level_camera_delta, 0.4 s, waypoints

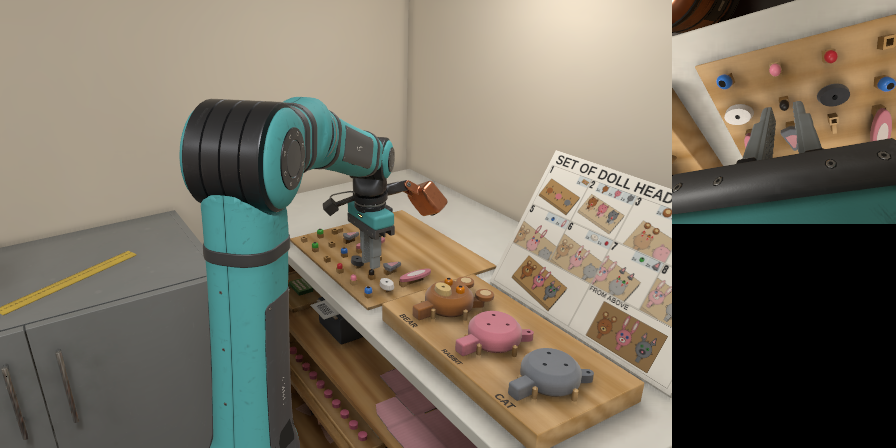R 53 612 1163, 0 100 -1, -48 1 88, 22. Base. Camera 666, -1 41 91, 100 3 0

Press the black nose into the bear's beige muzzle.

R500515500500500500500 B500500500
